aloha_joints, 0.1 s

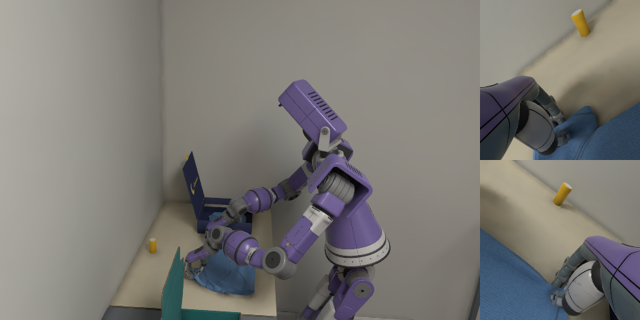R joints 42 35 -47 97 14 -63 48, 499 -158 14, 0 0 -100, 100 1 0, 0, tips 16 40 122, 21 54 124, 4 56 124, -12 52 122. L joints 49 23 -52 86 11 -66 50, 537 89 15, 0 0 -100, -100 0 0, 1, tips 16 -41 122, 21 -57 124, 4 -58 124, -13 -56 122. Torso joints 495. Base. Camera 263 1524 1008, 7 -94 -32, -99 -9 4
[0.862, 0.395, -0.901, 1.502, 0.192, -1.144, 0.874, 0.01, 0.016, -0.041, 0.122, 0.021, -0.057, 0.124, 0.004, -0.058, 0.124, -0.013, -0.056, 0.122, 0.727, 0.608, -0.824, 1.701, 0.252, -1.102, 0.841, 0.00, 0.016, 0.040, 0.122, 0.021, 0.054, 0.124, 0.004, 0.056, 0.124, -0.012, 0.052, 0.122, 0.495, 0.000, 0.000, 0.000]

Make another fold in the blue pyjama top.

[0.862, 0.394, -0.901, 1.500, 0.193, -1.143, 0.874, 0.00, 0.016, -0.049, 0.119, 0.021, -0.050, 0.123, 0.004, -0.054, 0.123, -0.013, -0.054, 0.122, 0.727, 0.608, -0.824, 1.699, 0.251, -1.100, 0.841, 0.00, 0.017, 0.047, 0.119, 0.021, 0.049, 0.123, 0.004, 0.054, 0.123, -0.012, 0.051, 0.122, 0.495, 0.000, 0.000, 0.000]
